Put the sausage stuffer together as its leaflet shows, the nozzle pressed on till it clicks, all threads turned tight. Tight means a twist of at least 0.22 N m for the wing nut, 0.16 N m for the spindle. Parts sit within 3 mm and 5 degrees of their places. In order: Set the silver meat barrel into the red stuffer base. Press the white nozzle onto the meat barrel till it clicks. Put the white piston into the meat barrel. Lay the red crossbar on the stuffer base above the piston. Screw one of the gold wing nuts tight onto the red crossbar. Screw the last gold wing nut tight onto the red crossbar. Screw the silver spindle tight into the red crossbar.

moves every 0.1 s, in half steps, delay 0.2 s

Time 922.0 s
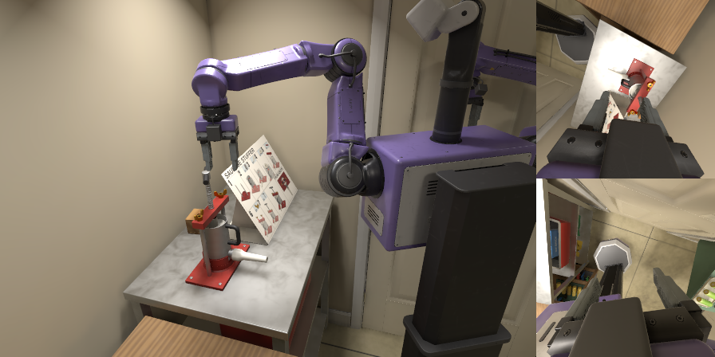C526 R649588507500600500599500515094e724558477 L467583441500600500400500508056e547526468

hold
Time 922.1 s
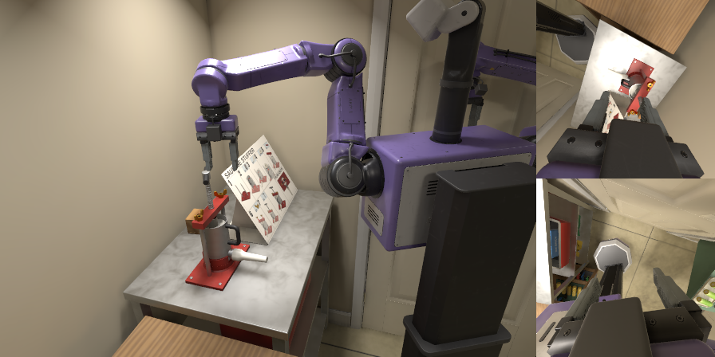C526 R649588507500600500599500515094e724558477 L467583441500600500400500508056e547526468

done
